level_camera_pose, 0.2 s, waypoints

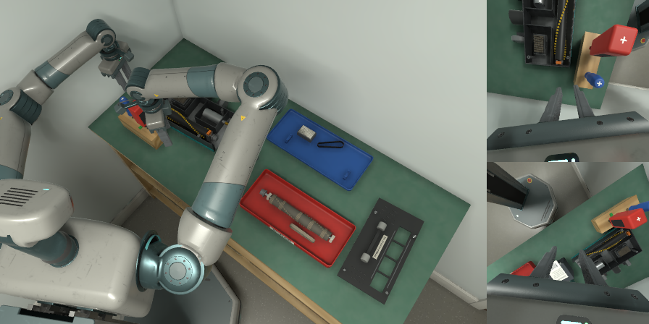R -320 1035 620, 0 100 0, -19 0 98, 56. L -510 1115 890, 0 100 0, -34 0 -94, 30. Base. Camera 1297, -6 89 44, 100 7 0
R420759405500600500481500598056 L373779472500600500466500406030 B500500500

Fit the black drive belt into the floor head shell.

R435763406500600500484500599056
